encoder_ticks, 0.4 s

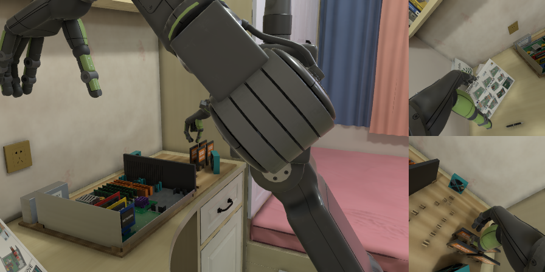R joints 94 97 -116 99 72 -32 23, 397 -548 140, 0 1 -100, 98 -19 0, 15, tips 15 32 124, 23 62 125, 6 62 125, -10 40 66, -21 39 60. L joints 89 104 -40 120 104 -96 21, 283 427 474, 0 -2 -100, -100 0 0, 96, tips 15 12 123, 21 -106 124, 4 -106 125, -13 -107 122, -28 -104 102. Torso joints 458. Base. Camera -54 852 531, 27 -93 -25, -96 -28 -1
3117,3154,727,3173,2863,1678,2312,15,15,32,124,23,62,125,6,62,125,-10,40,66,-21,39,60,3059,3229,1587,3413,3232,958,2291,96,15,12,123,21,-106,124,4,-106,125,-13,-107,122,-28,-104,102,458,0,0,2048

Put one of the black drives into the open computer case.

3110,3149,724,3155,2877,1691,2295,15,15,32,124,23,62,125,6,63,125,-10,40,66,-21,39,59,3059,3229,1587,3413,3232,958,2291,96,15,12,123,21,-106,124,4,-106,125,-13,-107,122,-28,-104,102,457,0,0,2048
